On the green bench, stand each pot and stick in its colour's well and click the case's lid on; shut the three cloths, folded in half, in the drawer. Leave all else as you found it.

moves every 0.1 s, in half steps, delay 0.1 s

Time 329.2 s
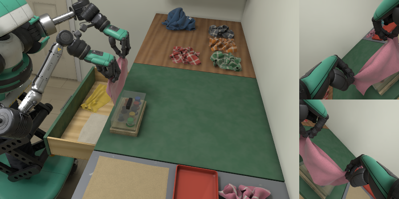C537 R467639459527596494596474505000t518545621i524558625m505553624r490543556l478542551e391654408 L475639505528596495411528536000t516467623i522454624m506457623r490457556l478458551e416623597

R505502503500500500500 B475487497
B489494499
hold
hold
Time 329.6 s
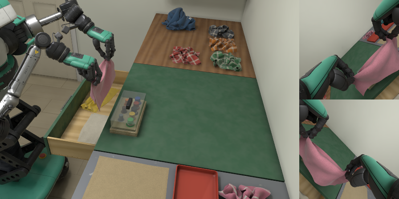C537 R454639454527596494596473504000t518545621i524558625m505553624r490543556l478542551e378654404 L462639500528596495411528537000t516467623i522454624m506457623r490457556l478458551e405623592

R506502501
hold
hold
hold
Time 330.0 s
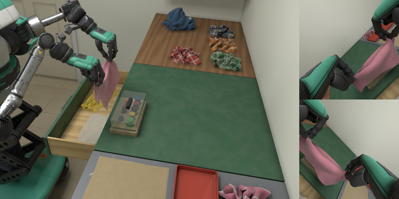C537 R456640454527596494596474504000t518545621i524558625m505553624r490543556l478542551e378654404 L464640500527596494411527537000t516467623i522454624m506457623r490457556l478458551e405623592

hold
hold
hold
L498498500
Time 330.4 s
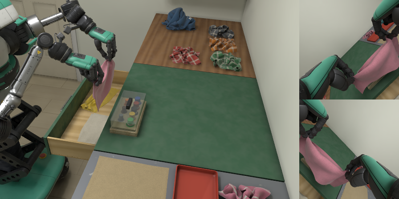C537 R455640454527596494596474504000t518545621i524558625m505553624r490543556l478542551e378654404 L464640500527596494411527537000t516467623i522454624m506457623r490457556l478458551e405623592

hold
hold
L500500500
hold
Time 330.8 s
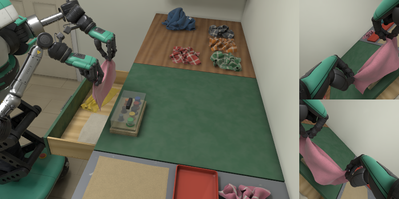C537 R455639454527596494596473504000t518545621i524558625m505553624r490543556l478542551e378654404 L463640500527596494411527537000t516467623i522454624m506457623r490457556l478458551e405623592

hold
hold
hold
hold
